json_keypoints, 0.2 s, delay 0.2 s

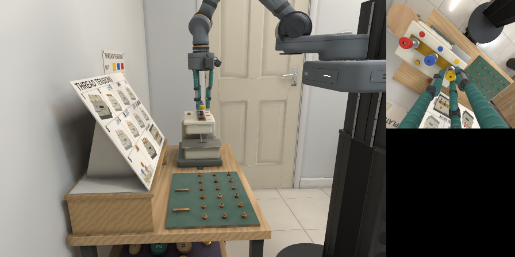R 509 -144 240, 0 0 -100, -99 15 0, 32. Base. Camera 561 832 413, -2 -96 -26, -100 2 -2
{"arm": {"points": [509.3, -144.1, 360.3, 535.3, -147.9, 240.3, 483.5, -140.1, 240.3]}, "base": [0.0, 0.0, 0.000]}

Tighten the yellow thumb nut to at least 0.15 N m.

{"arm": {"points": [509.5, -144.8, 360.4, 526.0, -134.9, 240.4, 493.5, -153.3, 240.3]}}
